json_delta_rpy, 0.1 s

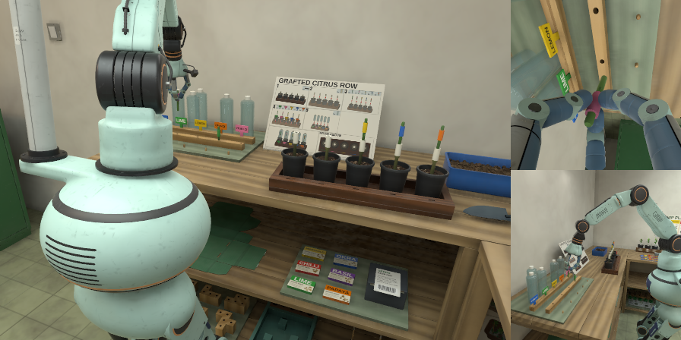R 564 285 202, 26 14 -96, -78 61 -12, 8, tips 0 -13 146, 10 6 146, -10 5 146. Base. Camera -594 -481 474, 86 33 -39, 36 -93 2

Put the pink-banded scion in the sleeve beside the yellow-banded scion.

{"arm": {"position": {"x": -5.2, "y": -22.4, "z": 5.5}, "rotation": {"roll": -0.1, "pitch": 0.5, "yaw": -2.4}, "grip": 0.00}}
